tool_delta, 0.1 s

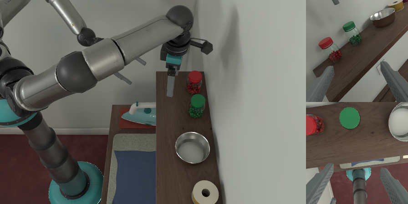R 61 633 539, -1 100 -1, -24 -1 -97, 80. L -65 734 674, 82 31 -49, -57 33 -75, 80. Camera 815, 0 81 59, 100 0 0

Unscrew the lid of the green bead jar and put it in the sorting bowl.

R520493510501501540500 L490500529505520477500
